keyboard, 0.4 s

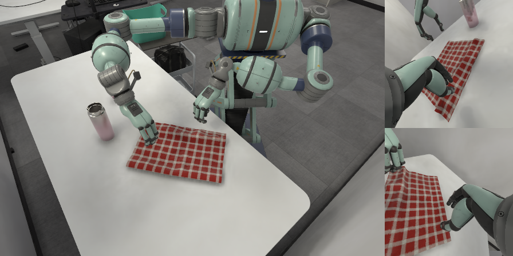R -149 602 476, 1 100 -2, 70 -2 -71, 50, tips 15 14 124, 21 79 126, 4 80 125, -13 80 122. L 52 650 611, 6 100 -3, 72 -2 69, 12, tips 15 -33 125, 21 -61 126, 4 -61 125, -12 -61 122. Camera 740, 1 77 64, 100 -2 0

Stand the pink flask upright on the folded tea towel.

R> a59 r55 w31 i1 e1 z33 thumb 0 -13 0 index 0 14 0 middle 0 13 0 ring 0 14 0 L> d45 r32 s10
